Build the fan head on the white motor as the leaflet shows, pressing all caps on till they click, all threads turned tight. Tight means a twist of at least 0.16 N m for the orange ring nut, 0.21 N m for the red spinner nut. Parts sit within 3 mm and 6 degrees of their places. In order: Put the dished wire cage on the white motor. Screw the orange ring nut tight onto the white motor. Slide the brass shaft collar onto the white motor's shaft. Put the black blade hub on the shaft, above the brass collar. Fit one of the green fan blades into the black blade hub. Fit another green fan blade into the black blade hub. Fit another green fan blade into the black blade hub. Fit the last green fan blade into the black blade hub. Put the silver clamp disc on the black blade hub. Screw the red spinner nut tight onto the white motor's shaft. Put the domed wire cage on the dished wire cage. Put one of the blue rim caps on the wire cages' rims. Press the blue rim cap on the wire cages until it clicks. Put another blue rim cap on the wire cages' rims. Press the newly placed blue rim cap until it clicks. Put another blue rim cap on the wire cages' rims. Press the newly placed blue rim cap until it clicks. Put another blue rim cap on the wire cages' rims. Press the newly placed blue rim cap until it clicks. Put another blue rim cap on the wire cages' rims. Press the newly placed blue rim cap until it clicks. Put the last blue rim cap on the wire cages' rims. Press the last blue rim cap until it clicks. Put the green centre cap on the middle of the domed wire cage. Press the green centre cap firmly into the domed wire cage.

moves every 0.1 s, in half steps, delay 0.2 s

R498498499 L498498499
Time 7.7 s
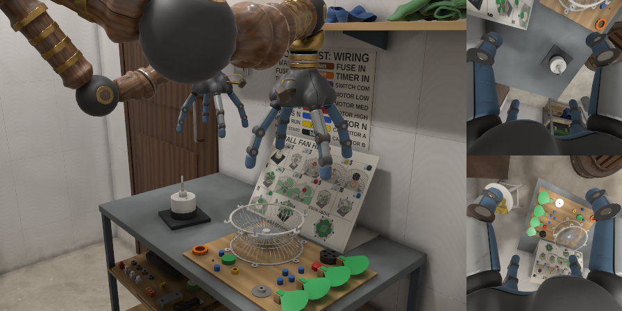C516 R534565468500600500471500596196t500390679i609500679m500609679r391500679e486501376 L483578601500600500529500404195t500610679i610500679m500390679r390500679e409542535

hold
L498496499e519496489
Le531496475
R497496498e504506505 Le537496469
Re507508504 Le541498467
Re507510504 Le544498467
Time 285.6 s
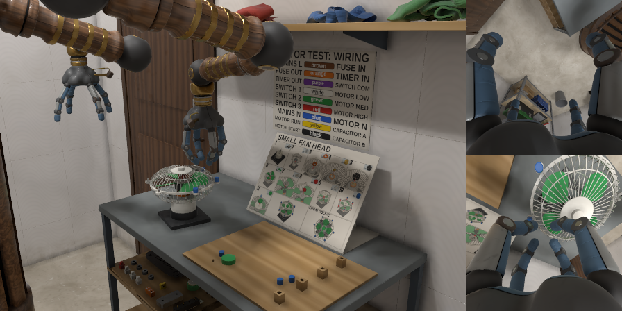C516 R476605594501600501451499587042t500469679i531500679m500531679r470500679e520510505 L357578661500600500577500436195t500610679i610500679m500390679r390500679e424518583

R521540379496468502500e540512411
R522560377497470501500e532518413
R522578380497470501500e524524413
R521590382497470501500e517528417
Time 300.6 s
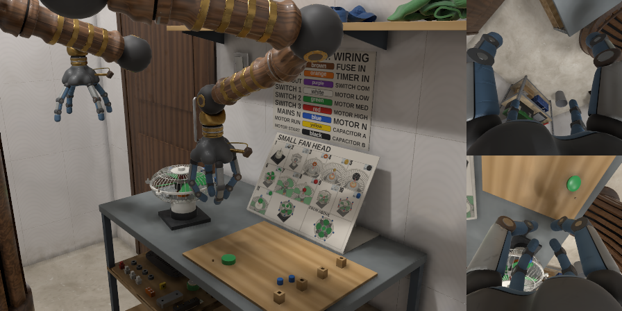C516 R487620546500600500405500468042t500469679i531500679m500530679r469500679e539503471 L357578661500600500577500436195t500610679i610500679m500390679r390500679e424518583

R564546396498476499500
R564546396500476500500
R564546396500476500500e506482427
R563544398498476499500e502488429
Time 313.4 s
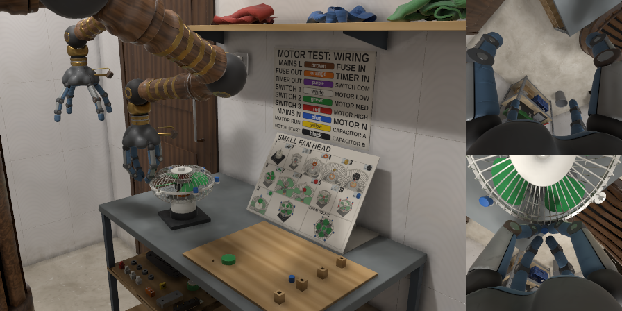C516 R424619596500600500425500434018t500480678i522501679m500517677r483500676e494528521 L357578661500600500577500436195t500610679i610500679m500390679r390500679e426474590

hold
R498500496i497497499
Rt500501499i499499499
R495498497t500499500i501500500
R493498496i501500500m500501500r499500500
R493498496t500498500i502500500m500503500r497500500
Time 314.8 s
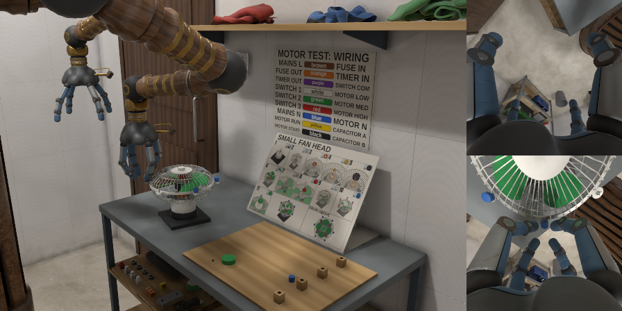C516 R422616596500600500425500434039t500470679i530500679m500529678r472500678e494526522 L357578661500600500577500436195t500610679i610500679m500390679r390500679e426474590

R496508488
R499512497
R499516497
R499518497t500498501
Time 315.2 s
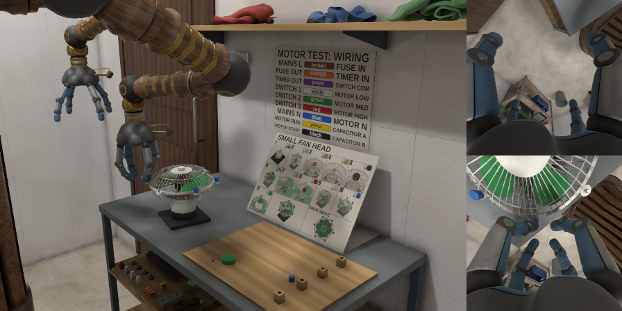C516 R421616590500600500425500434041t500470678i531500679m500530679r469500679e496528520 L357578661500600500577500436195t500610679i610500679m500390679r390500679e426474590

R499520494t500497502
R497520493t500495503
Rt500494504
Rt500493505
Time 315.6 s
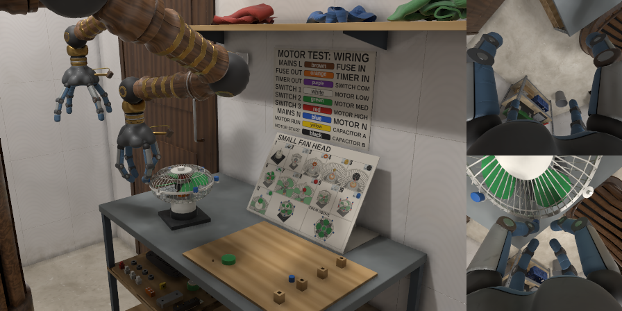C516 R422617591501600501425502434038t500473676i531500679m500530679r469500679e496528520 L357578661500600500577500436195t500610679i610500679m500390679r390500679e426474590

R497520493t500492505
Rt500491505
Rt500490506
R497518493t500489506
R497516493t500488506
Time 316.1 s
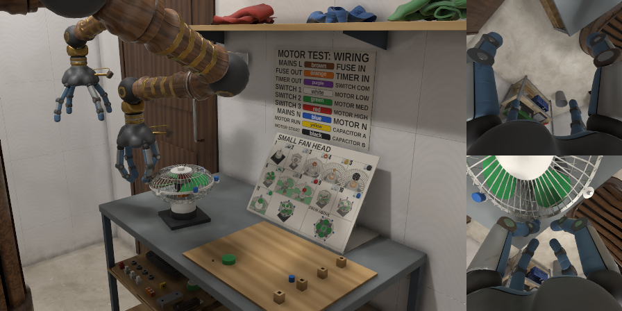C516 R422617591502600502425503434037t500474676i531500679m500530679r469500679e496528520 L357578661500600500577500436195t500610679i610500679m500390679r390500679e426475590

R497510493t500488506
R501494491t500487506
R508476488
R522458481498504503500e531480487
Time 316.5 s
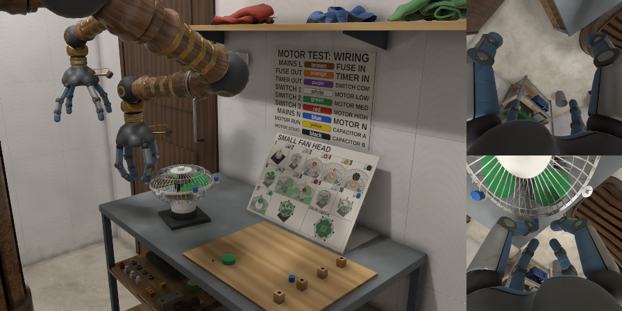C516 R421616591501600501425502434041t500470679i531500679m500530679r469500679e496528520 L357578661500600500577500436195t500610679i610500679m500390679r390500679e426475590

R537448467499508502500t500504498
R555460446499510502500t500508496
R572476432499512502500t500508496
R584490424497516501500e570498420
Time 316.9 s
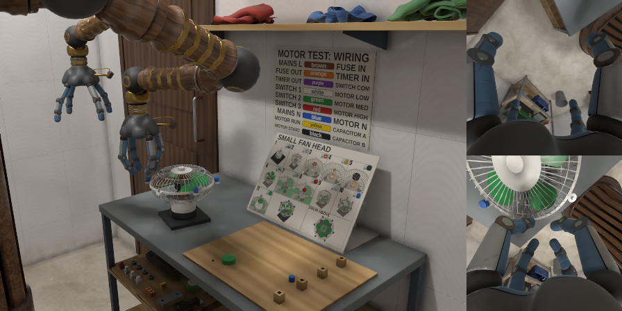C516 R427608586500600501422501437048t500463682i531500679m500530679r469500679e502525517 L357578661500600500577500436195t500610679i610500679m500390679r390500679e426474590

R592498420498516499500t500502499
R593506418498516499500
R592512417497518501500
R593522415497518501500e550504392
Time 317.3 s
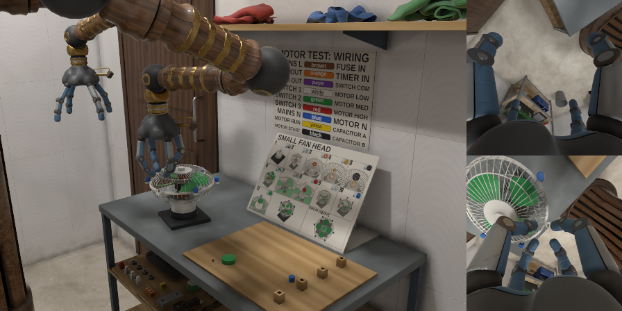C516 R446606570500600501416501446042t500469679i531500679m500530679r469500679e518524499 L357578661500600500577500436195t500610679i610500679m500390679r390500679e426474590

R593532415498516499500e544502390
R593540418498516499500e535504389
R592544420498518499500e527506388
R590546418498518499500e521502389
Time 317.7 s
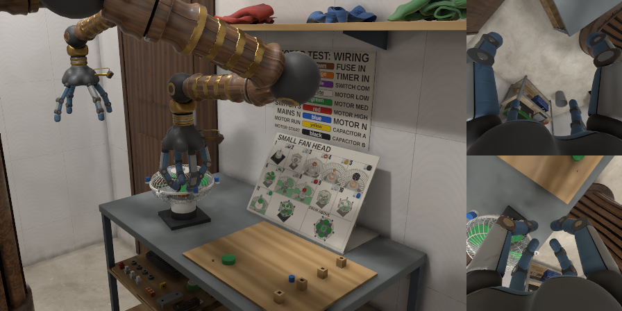C516 R466612552500600501409500458042t500469679i531500679m500530679r469500679e530526475 L357578661500600500577500436195t500610679i610500679m500390679r390500679e426474590

R590546418498516499500
R590546418498516499500
R590546418500516500500
R590546418500516500500
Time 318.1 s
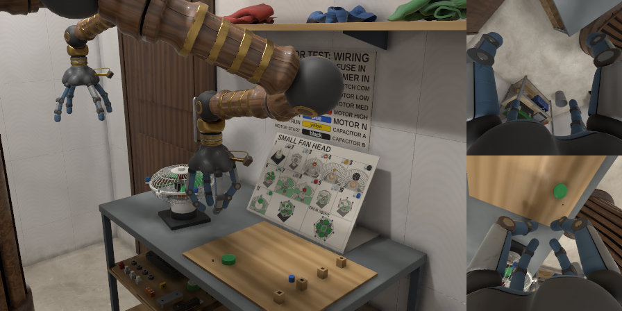C516 R487622535500600500405500470042t500469679i531500679m500530679r469500679e535526449 L357577661500600500577500436195t500610679i610500679m500390679r390500679e426475590

R590544418499518497500
R590546418499518497500
R588546419500516500500
R585542422500516500500
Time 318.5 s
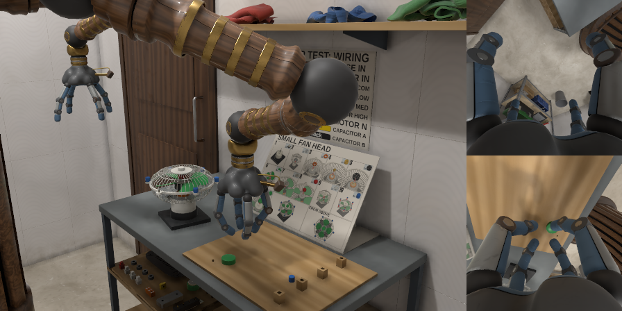C516 R508633518500600500402500482042t500469679i531500679m500530679r469500679e535525426 L357577661500600500577500436195t500610679i610500679m500390679r390500679e426475590

R579538428498516499500
R566532441499512497500
R549524456501510498500
R528514473
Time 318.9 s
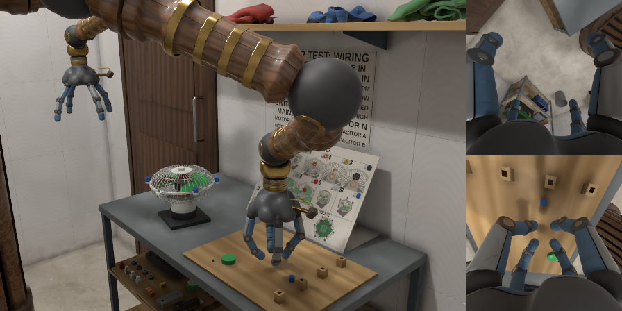C516 R526642502500600500400500494042t500469679i531500679m500530679r469500679e532524410 L357577661500600500577500436195t500610679i610500679m500390679r390500679e426475590

R512506486
R503500495498502499500
hold
hold
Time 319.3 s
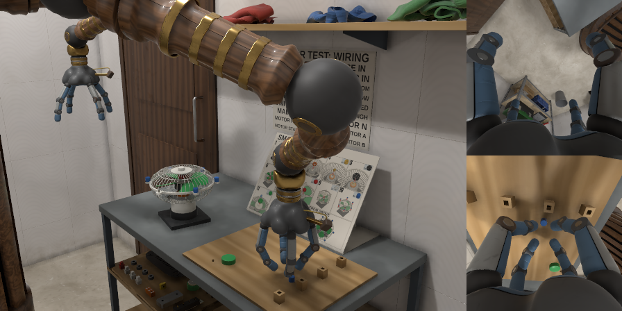C516 R532645496500600500400500497042t500469679i531500679m500530679r469500679e531524405 L357577661500600500577500436195t500610679i610500679m500390679r390500679e426475590

hold
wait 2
R494498501
R493498503
R496498502
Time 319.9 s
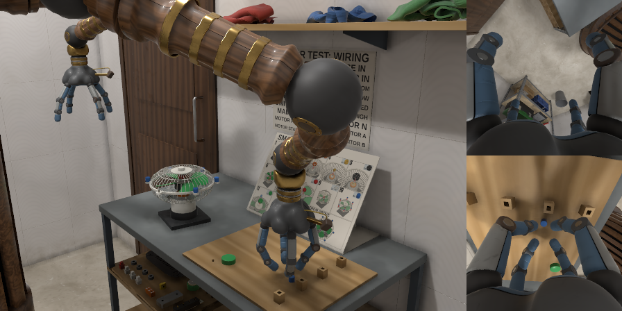C516 R533645496500600500400500498042t500469679i531500679m500530679r469500679e531524405 L357577661500600500577500436195t500610679i610500679m500390679r390500679e426475590

hold
hold
R498502499
R498506499
R497512501
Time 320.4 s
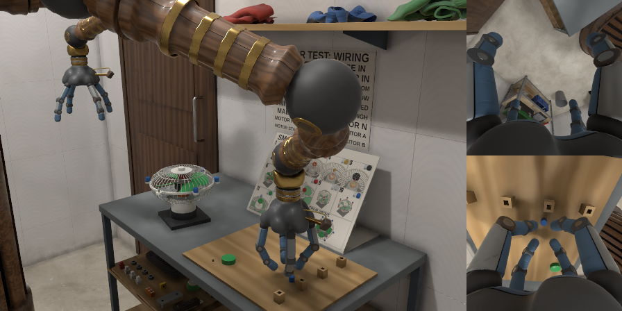C516 R532645497500600500400500498042t500469679i531500679m500530679r469500679e531524405 L357577661500600500577500436195t500610679i610500679m500390679r390500679e426475590

R497518501
R497520501
R497518501
R497514501
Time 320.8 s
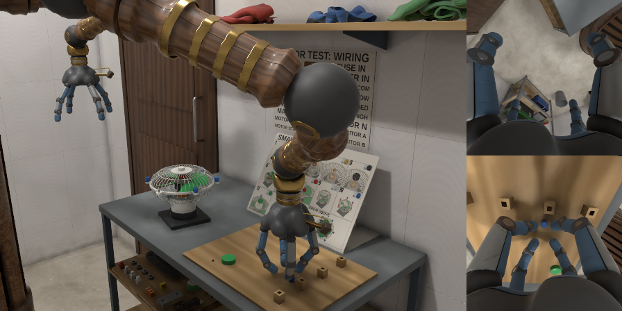C516 R532648497500600500400500498042t500469679i531500679m500530679r469500679e530526406 L357577661500600500577500436195t500610679i610500679m500390679r390500679e426475590

R497508501
hold
R497500498
hold
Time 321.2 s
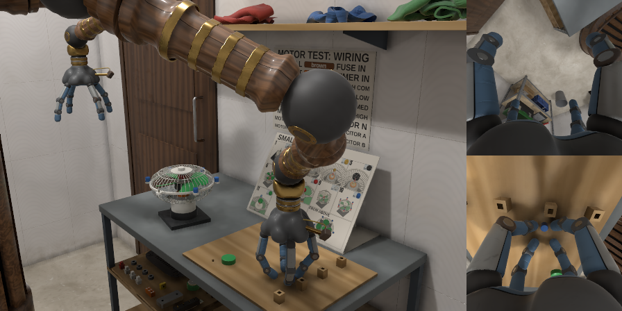C516 R532652497500600500400500498042t500469679i531500679m500530679r470500679e530528407 L357577661500600500577500436195t500610679i610500679m500390679r390500679e426475590

hold
Rt500503500i497500500m500498500r503500500
Rt500508500i492500500m500492500r509500500
Rt500512500i488500500m500488500r512500500
Rt500504499i497500499m500497499r504500499
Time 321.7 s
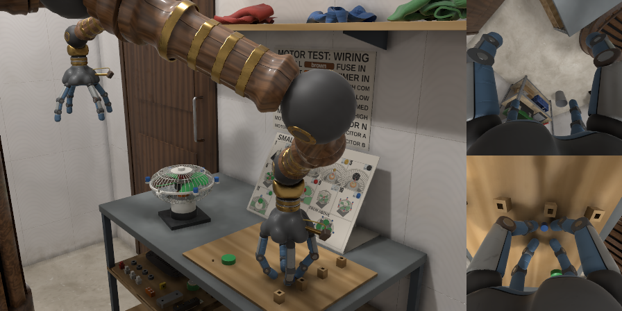C516 R532652497500600500400500498042t500469679i530500679m500530679r470500679e529528407 L357577661500600500577500436195t500610679i610500679m500390679r390500679e426475590

Rt500505498i493500497m500494497r508500496
Rt500504497i492499496m500494497r507500496
Ri493499497r507500497
Ri495498498
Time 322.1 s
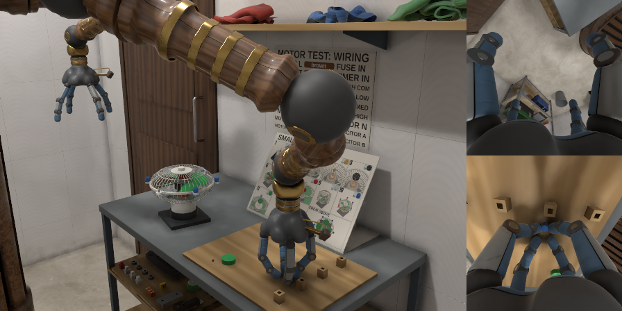C516 R532652497500600500400500498025t500478678i523501678m500522678r478500678e529528407 L357577661500600500577500436195t500610679i610500679m500390679r390500679e426475590

Ri496496498
hold
hold
R497494501
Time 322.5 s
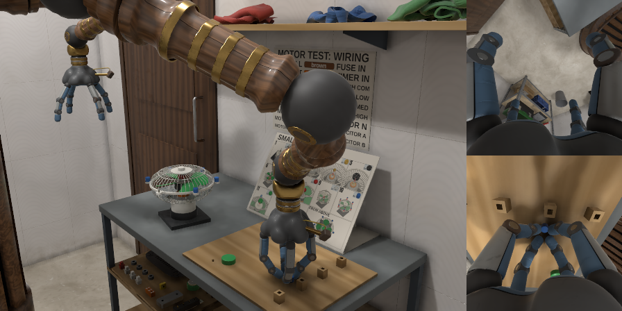C516 R532652497500600500400500498018t500479678i520502678m500516676r484500675e529528407 L357577661500600500577500436195t500610679i610500679m500390679r390500679e426475590

R497486501
R496470502501498498500
R489452505500496500500
R477432516500488500500
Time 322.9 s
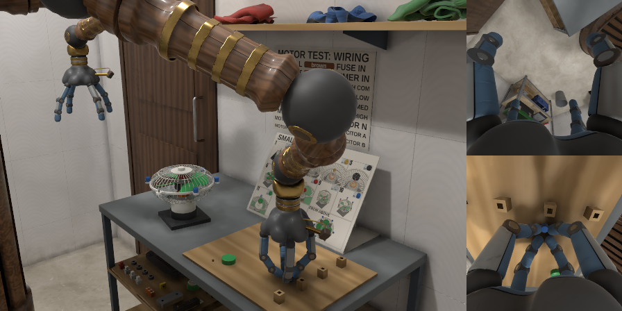C516 R532651497500600500400500498018t500479678i520502678m500516676r484500675e530528407 L357577661500600500577500436195t500610679i610500679m500390679r390500679e426475590

R462416528500480500500t500504498i496495498
R440408544500470500500
R422404556499460502500
R411408568499452502500
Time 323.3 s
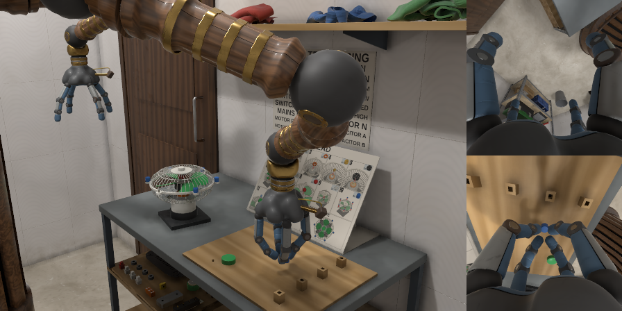C516 R528637500501600500401501490018t500479678i520502678m500516676r484500675e533520407 L357577661500600500577500436195t500610679i610500679m500390679r390500679e426475590

R403416573499448502500
R400434575500448500500
R399454572500448500500
R399474572499446502500
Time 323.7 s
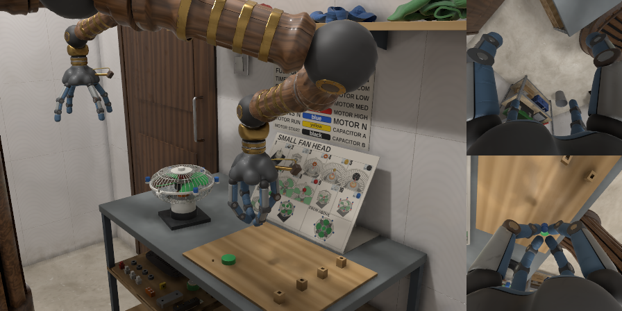C516 R510618514500600500410501457018t500479678i521502678m500516676r484500675e540510421 L357577661500600500577500436195t500610679i610500679m500390679r390500679e426475590

R401488573499446502500
R401496573500448500500e491502636
R401500573500448500500
R402502572500448500500
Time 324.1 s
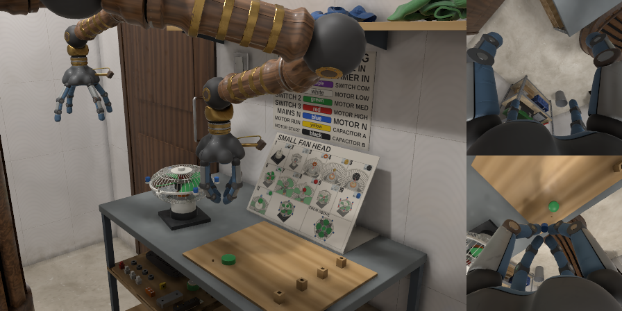C516 R488611530500600500434500425018t500479678i521502678m500516676r484500675e542508447 L357577661500600500577500436195t500610679i610500679m500390679r390500679e426475590

R402502572502448501500
R402502572502450501500
R403502570502450501500
R407502568502450501500
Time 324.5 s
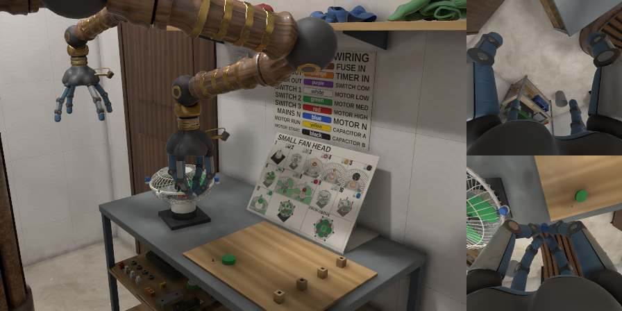C516 R466612546501600500469500405018t500479678i521502678m500516676r484500675e536509476 L357578661500600500577500436195t500610679i610500679m500390679r390500679e426475590

R415500563502454501500
R430500552500462500500
R448500538502472501500e461494558
R468498522502482501500
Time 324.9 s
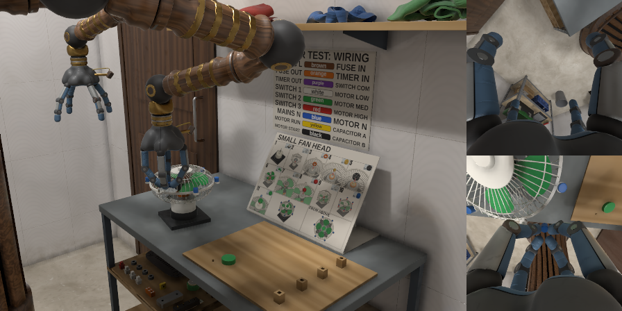C516 R446612561501600500506499400018t500479678i521502678m500516676r484500675e524510500 L357578661500600500577500436195t500610679i610500679m500390679r390500679e426474590

R484498509502492501500
R494498501502498501500
hold
R501498496502500501500
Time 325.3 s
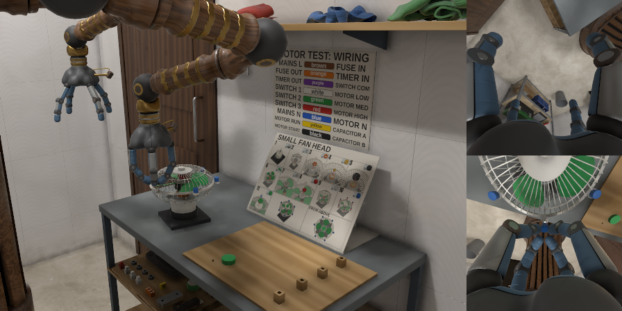C516 R437612567501600499521499402018t500479678i521502678m500516676r484500675e517509509 L357578661500600500577500436195t500610679i610500679m500390679r390500679e426474590

hold
R499500497
R501502498
R502504497
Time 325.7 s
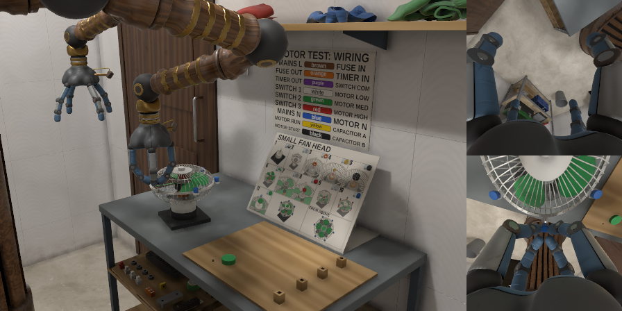C516 R437612567500600500521500402018t500479678i521502678m500516676r484500675e517509509 L357578661500600500577500436195t500610679i610500679m500390679r390500679e426475590

R502506497
R501508496
R501508496
R502508497
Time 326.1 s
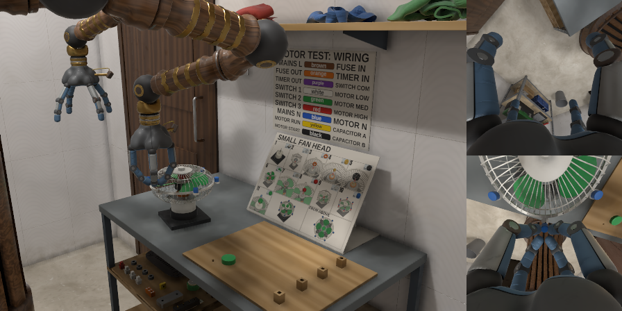C516 R438613567500600500521500402018t500479678i521502678m500516676r484500675e517510509 L357578661500600500577500436195t500610679i610500679m500390679r390500679e426475590

R502506497
R502506497
R501504496
R501504496
